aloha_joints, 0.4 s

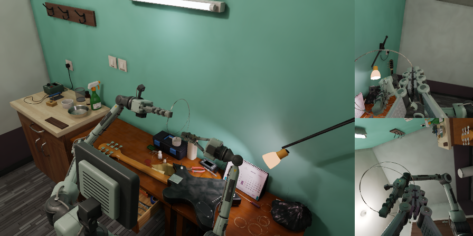R joints 64 11 -12 79 -64 79 78, 584 10 1154, -15 98 16, -49 6 -87, 0. L joints 89 44 -40 93 -40 55 -6, 504 47 1285, 4 -100 8, -93 0 38, 0. Torso joints 236. Camera -167 -493 1788, 69 51 -52, 60 -80 3
[1.551, 0.761, -0.690, 1.628, -0.692, 0.959, -0.112, 0.00, 1.124, 0.197, -0.204, 1.387, -1.117, 1.384, 1.369, 0.00, 0.236]

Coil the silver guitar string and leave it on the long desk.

[1.555, 0.760, -0.690, 1.624, -0.693, 0.960, -0.110, 0.00, 1.105, 0.273, -0.257, 1.503, -1.133, 1.236, 1.994, 0.00, 0.235]
